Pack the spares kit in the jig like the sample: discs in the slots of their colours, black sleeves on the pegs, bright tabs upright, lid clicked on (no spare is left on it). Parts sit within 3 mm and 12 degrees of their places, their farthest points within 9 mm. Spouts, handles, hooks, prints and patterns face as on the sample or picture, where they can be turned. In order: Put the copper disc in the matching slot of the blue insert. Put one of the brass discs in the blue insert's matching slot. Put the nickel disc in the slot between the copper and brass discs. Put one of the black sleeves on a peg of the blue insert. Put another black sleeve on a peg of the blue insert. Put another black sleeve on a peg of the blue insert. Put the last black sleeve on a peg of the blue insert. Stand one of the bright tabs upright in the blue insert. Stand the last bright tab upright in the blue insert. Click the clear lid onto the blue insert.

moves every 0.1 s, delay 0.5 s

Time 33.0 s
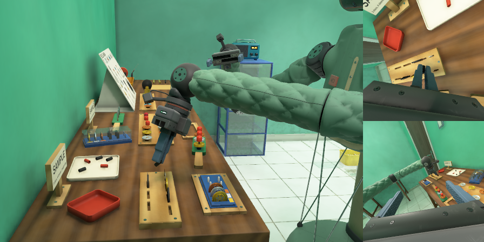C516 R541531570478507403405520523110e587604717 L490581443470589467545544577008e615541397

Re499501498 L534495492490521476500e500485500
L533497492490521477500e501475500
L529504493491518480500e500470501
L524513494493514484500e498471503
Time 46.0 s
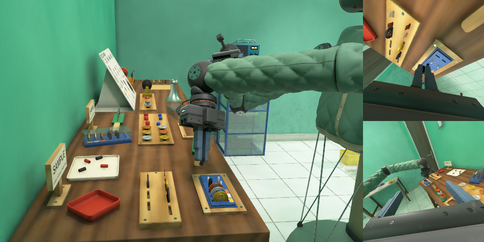C516 R541531570478507403405520523110e586604717 L517579440499586449590523536007e619512397

L500505501
hold
L501498501
hold
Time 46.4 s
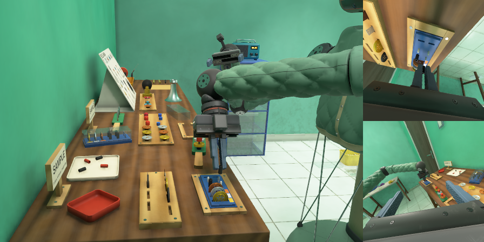C516 R541531570478507403405520523110e586604717 L527583435507582444599501514007e624511394

hold
hold
L500498501
L500498502
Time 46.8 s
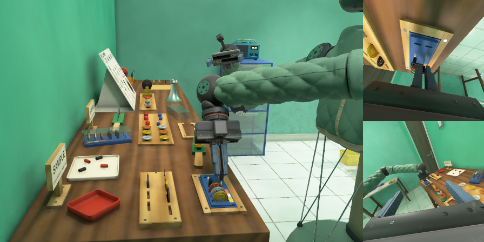C516 R541531570478507403405520523110e586604717 L528585435508582443599499512007e624512394

hold
hold
hold
L501499501
L501500501
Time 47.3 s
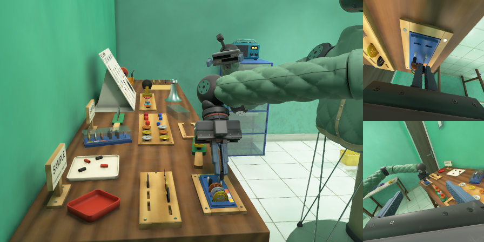C516 R541531570478507403405520523110e586604717 L528585435508582443599499513007e624512394

L500501500500500501500
L500503500
L501504500
L501505501
L501505501
L501505501
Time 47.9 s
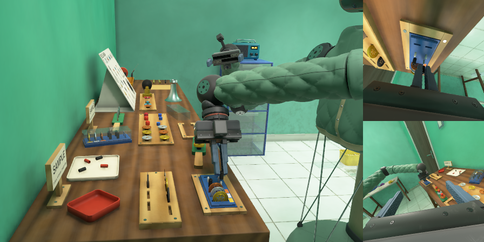C516 R541531570478507403405520523110e586604717 L528585435508582443599499512007e624512394

L501504500
L501503500
hold
L501500501
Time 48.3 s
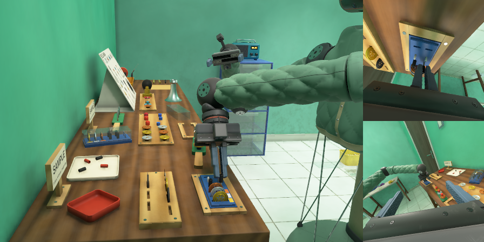C516 R541531570478507403405520523110e586604717 L527587435507582443599500513007e624513394

hold
hold
L501499500500500500510
hold
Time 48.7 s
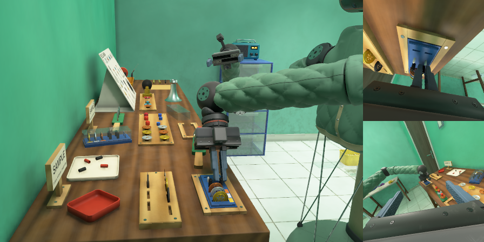C516 R541531570478507403405520523110e586604717 L527590435507582443599500513007e623514394

hold
hold
L501496502
L500492504
L498485508501499501500
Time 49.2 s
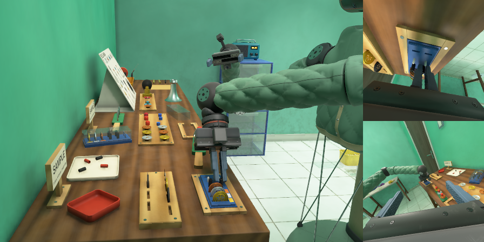C516 R541531570478507403405520523110e586604717 L527590435507582443599500513010e623514394

L494476513501497504500
L485475516502492509500
L475483515504485516500
L467492513506481520500e480502511
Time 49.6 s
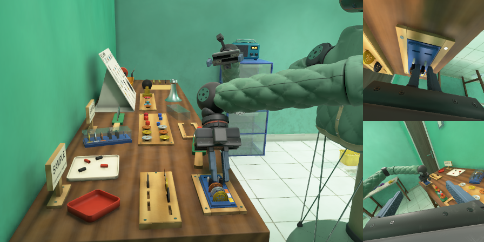C516 R541531570478507403405520523110e586604717 L527590435507582443599500513017e623514394

L465497511506479522500
L466497511506479522500
L467498510505480522500
L466498510505480523500
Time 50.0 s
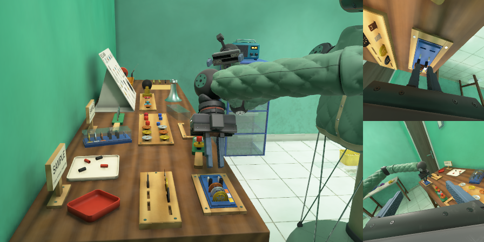C516 R541531570478507403405519523110e586604717 L523582440504584445598508520017e621512396

L465499510506479523500
L465497510506479522500
L466498510506479522500e480509512
L466498510505480523500e481508512
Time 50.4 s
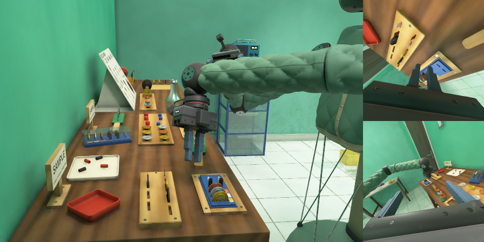C516 R541531570478507403405520523110e586604717 L509581445493588453581532549017e616513399

L466498510505480523500e480509513
L466498510506479522500
L466497510506479522500
L466498510505479523500
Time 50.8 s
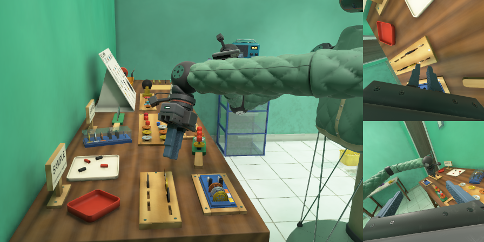C516 R541531570478507403405520523110e586604717 L494581449480588456549548573017e610516402

L467498510505480523500
L467497510505480522500
L466498510506479522500
L465498511506479523500
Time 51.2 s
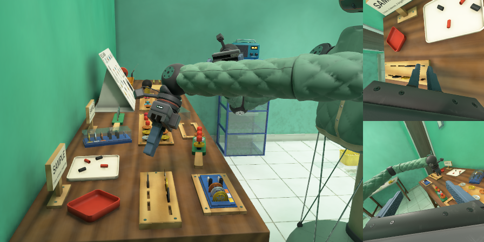C516 R541531571478507403405520523110e586604717 L480580454466583455510550586017e603519406

L466498510505479523500e471514528
L466498510505480522500
L466498509505480522500
L469505506505482520500
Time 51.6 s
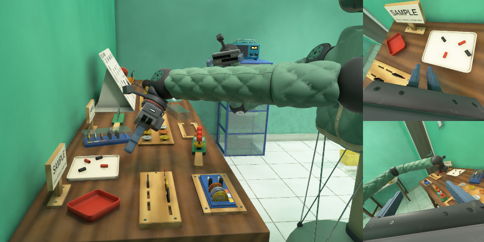C516 R541531571478507403405520523110e586604717 L466580458456574450469540586017e595524412

L474515501504486516500
L482519497502491510500
L492514496
L498506497500499501500
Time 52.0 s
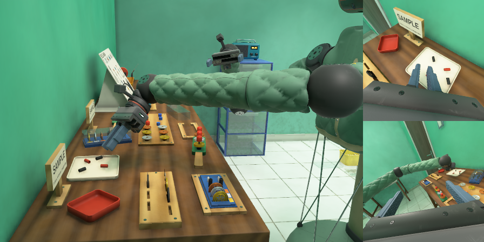C516 R541531571478507403405520523110e586605717 L451580462450564442436518575017e585529423

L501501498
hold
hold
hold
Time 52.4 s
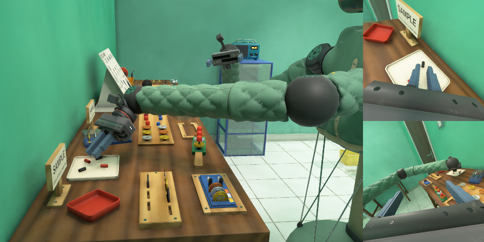C516 R541531571478507403405520523110e586604717 L441586463450557436422501562017e577536432

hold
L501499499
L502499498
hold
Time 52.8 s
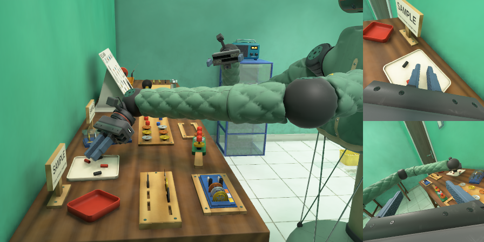C516 R541531571478507403405520523110e586604717 L440587462450557435421501562017e576538433

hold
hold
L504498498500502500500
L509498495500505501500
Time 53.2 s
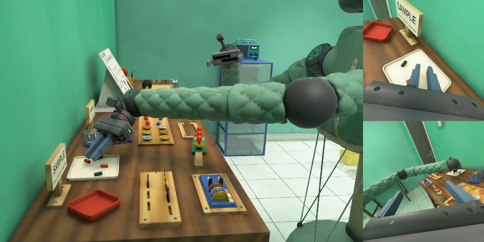C516 R541531571478507403405520523110e586604717 L440588462450557435421501562017e576538433

L515498490500509501500
L521499487501513500500
L524499486501516500500e530498467
L524499486500516500500
L514503485500512500500
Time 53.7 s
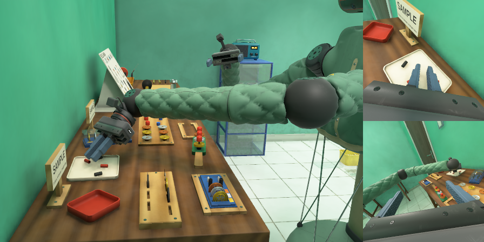C516 R541531571478507403405520523110e586604717 L441588462449557436422501563017e577538432

R501499500 L502508486500508500500
L494511489
L492509493
L495505496
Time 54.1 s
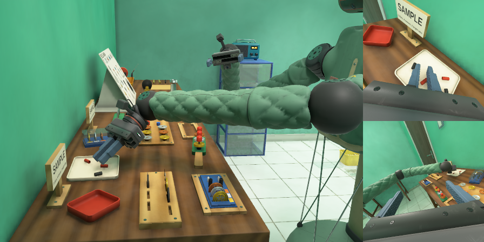C516 R541531571478507403405520523110e586604717 L448588458439557446434500575017e588537419

L498502498
hold
hold
hold
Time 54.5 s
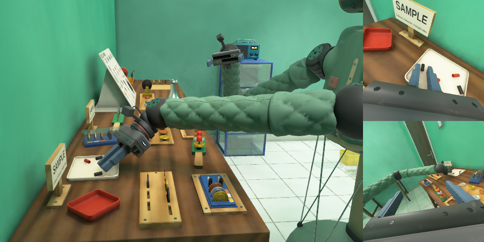C516 R541531571478507403405520523110e586605717 L450591452432557454444500583017e595537413

hold
hold
L501498501
hold
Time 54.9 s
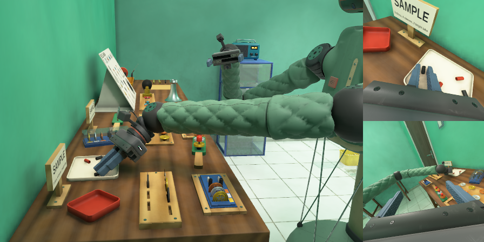C516 R541531571478507403405520523110e586605717 L449593451432557454444500583017e594538413

hold
hold
L501498500501500500482
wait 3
L501496500
L501491500
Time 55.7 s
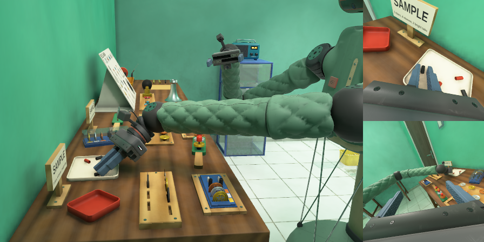C516 R541531571478507403405520523110e586605717 L449593451432557454444500583017e594538413

L504483500498503498500
L511475499497507493500
Re500502498 L520476497494512487500e510479491
L529483495492517482500e515476488
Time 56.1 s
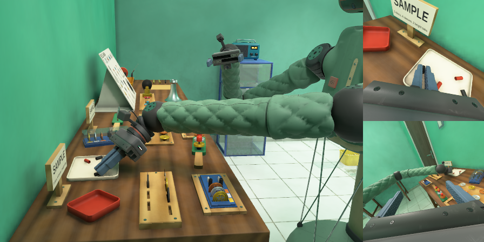C516 R541531571478507403405520523110e586605717 L449593451432558454444499583008e594539413

L534493496491520479500
L535496495491521477500
L534496496491521476500
L534496496490520477500
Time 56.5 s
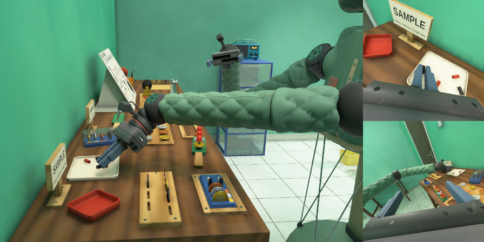C516 R541531571478507403405520523110e586605717 L451586451433560457449506586008e596535412

L535495495490520477500
L536496496490521477500
L535495496490521476500e504485499
L535496495490521476500e503485500
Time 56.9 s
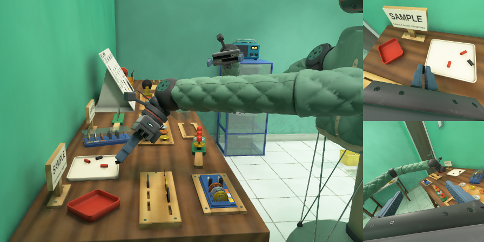C516 R541531571478507403405520523110e586605717 L464583449442574465481529594008e604526405

L535495496490521477500
L535496496490521477500
L535495496490521477500
L535495496490521476500
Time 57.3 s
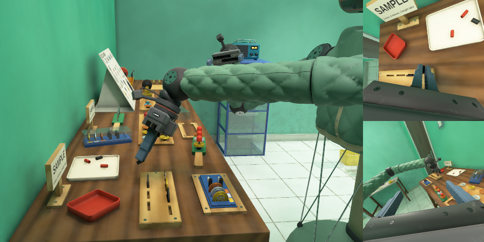C516 R541531571478507403405520523110e586605717 L479582447458585468520543588008e610520401

L535496496490521476500
L535495496490521477500
L536495496489521477500e498487504
L535495495489521477500
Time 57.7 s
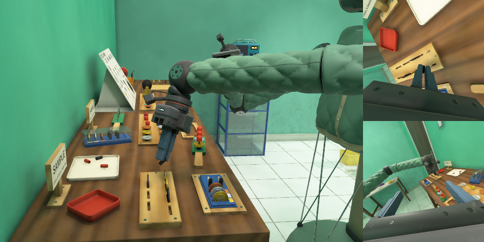C516 R541531570478507403405520523110e586604717 L493580445477591465559542570008e614514400

L532500496490519478500
L528510497492517481500
L520515498494512486500
L510514499
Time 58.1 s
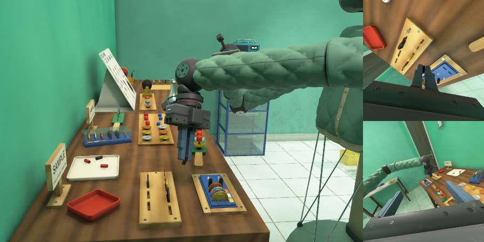C516 R541531571478507403405520523110e586604717 L507579442494590456587526542008e615510399

L503508500
hold
hold
hold
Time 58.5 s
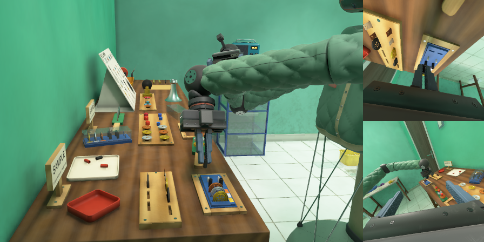C516 R541531571478507403405520523110e586604717 L519582441506583445599503515008e616506400

hold
hold
L501500501
L501501501
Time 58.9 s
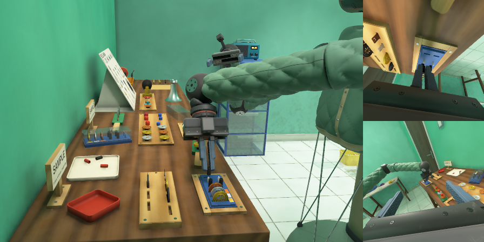C516 R541531570478507403405520523110e586604717 L520585440508582443599500513008e616507400

L501502501
L500503500
L500504500
L501505500
L501505501
L501505501
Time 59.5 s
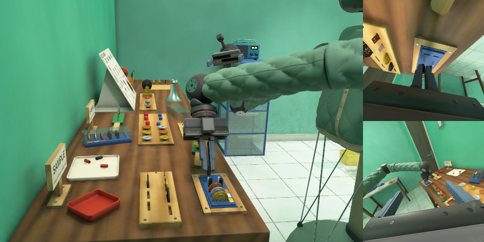C516 R541531571478507403405520523110e586604717 L520585441507582443599500513008e616507400

L501504500
L501503500
L501501500
hold
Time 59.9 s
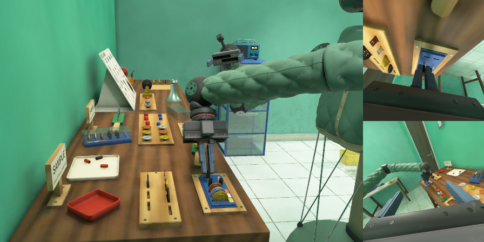C516 R541531571478507403405520523110e586604717 L520587441507582443599500513008e615508400

hold
L501499501500501500510
hold
hold
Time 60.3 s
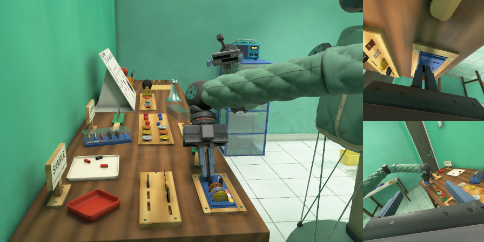C516 R541531571478507403405520523110e586604717 L520590440508582443599500513008e615509400

hold
L501497501
L501493503
L499487506500499501500
L494478513501496504500
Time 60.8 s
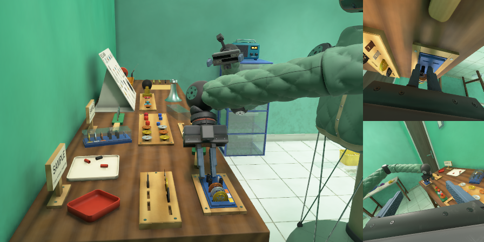C516 R541531571478507403405520523110e586604717 L520590441507582443599500512018e615509400

L487475518502492508500
L478481520504486515500e484496511
L471490519506481521500
L469496517507478523500
L468497517507478524500
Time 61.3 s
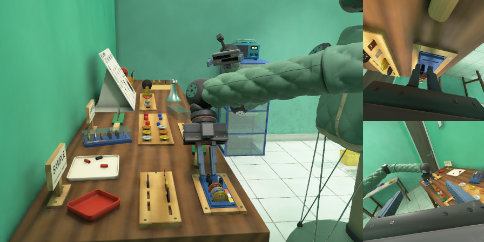C516 R541531570478507403405520523110e586604717 L520588442507582443599500512018e614508400

L467498517507478524500
L468497517506478524500
L468498518507478524500
L468497517507479523500e482508512
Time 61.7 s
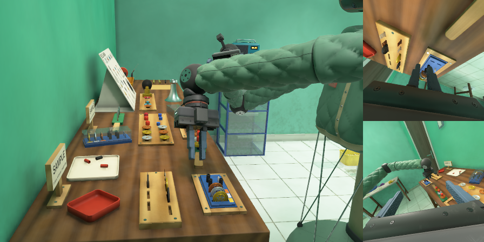C516 R541531571478507403405520523110e586604717 L512581449501586449594518531018e611506403

L468498516507478524500
L468497517506478524500
L468498517506478524500
L467498517507478524500
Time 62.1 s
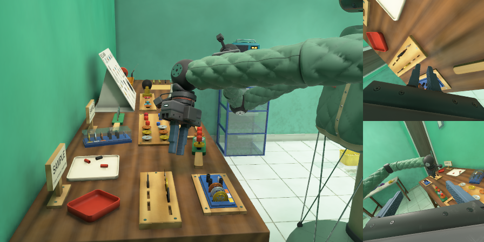C516 R541531571478507403405520523110e586604717 L498581456487589456569540560018e605510406

L467498517507478524500
L468497516507478524500
L468497518506478524500
L469498517506478524500e474512525
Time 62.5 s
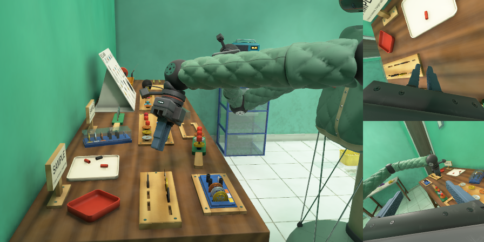C516 R541531571478507403405520523110e586604717 L485580463472586458531550581018e600513410

L468498517507478524500e472513528
L469497516507478524500e471517530
L469498516506478524500
L470502514506480522500
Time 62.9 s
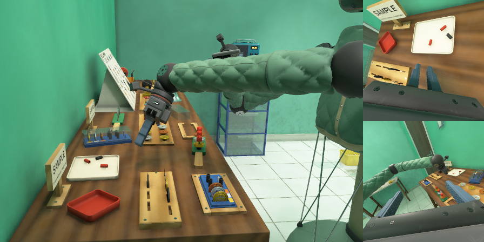C516 R541531571478507403405520523110e586604717 L471580471458579455488544589018e592518416

L472512509505483519500
L478517503503487514500
L487517498
L495509497501498503500
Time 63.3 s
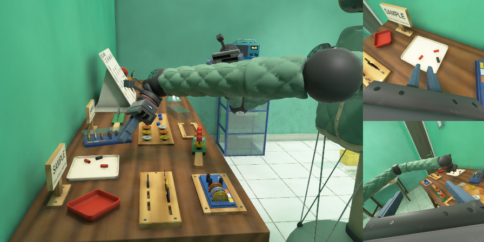C516 R541531571478507403405520523110e586604717 L457579478449568447448525582018e582522426

L500503497
hold
hold
hold
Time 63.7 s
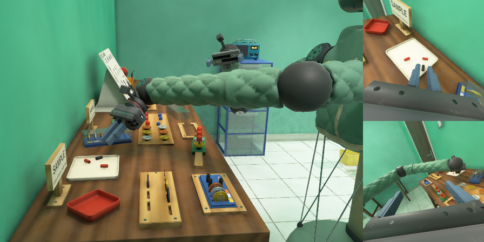C516 R541531571478507403405520523110e586604717 L446584482447558439426503567018e573530437

hold
hold
L502499498
hold
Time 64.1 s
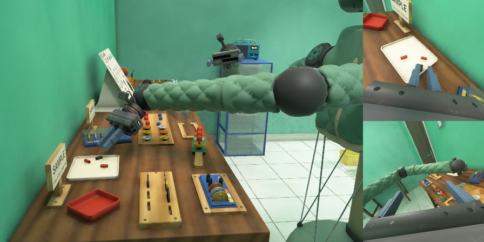C516 R541531571478507403405520523110e586604717 L444587482446557438425500566018e572533438

hold
hold
L499500497500500500482
L497501494
L494503491
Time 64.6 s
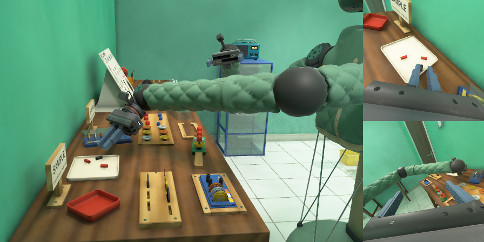C516 R541531571478507403405520523110e586604717 L444587481446557438425500566018e572533438

L493504491
L496505493
L499504496
L501503499
L501502500
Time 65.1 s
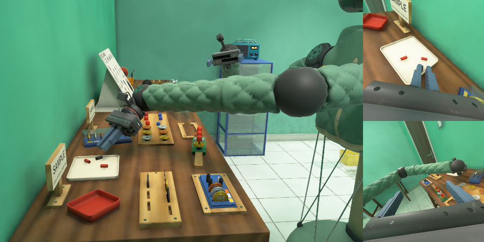C516 R541531571478507403405520523110e586604717 L443587480446557438425501566000e572533438

L503501499
L505500497
L507499494
L507499493
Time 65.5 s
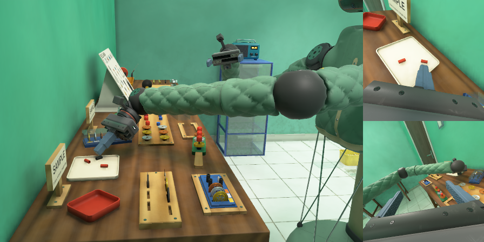C516 R541531571478507403405520523110e586604717 L441590478446557438425500566000e572534439

L507499493
L506499496
hold
L502498499
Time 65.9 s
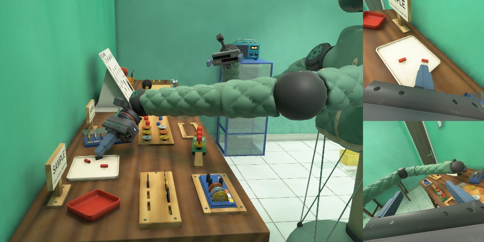C516 R541531571478507403405520523110e586604717 L442591477446557438425500566000e573535438

L501496499
L501493499
L503491502
L505489505e495497505
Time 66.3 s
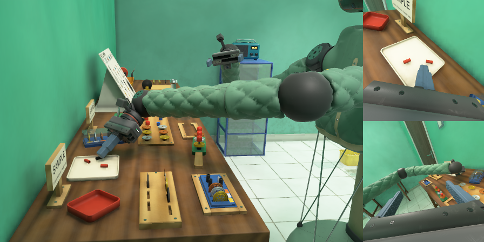C516 R541531571478507403405520523110e586604717 L444591475446557438425500566000e574535435

L509489513e495496507
L512490519
L513493521
L511494516
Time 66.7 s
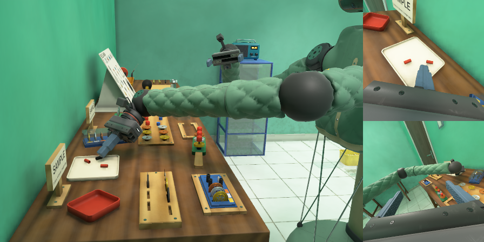C516 R541531571478507403405520523110e586604717 L444590475446557438425500566000e575534435

L507496509
hold
hold
hold
